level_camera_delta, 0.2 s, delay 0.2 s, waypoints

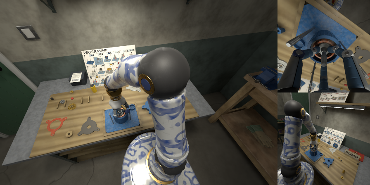R -119 602 351, 0 100 1, -97 0 -22, 20, tips 0 -19 147, 16 10 147, -13 8 147. Base. Camera 704, 0 77 64, 100 0 0

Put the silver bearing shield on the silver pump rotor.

R500493500501500500503t500500500i500500500m497502500 B499500500
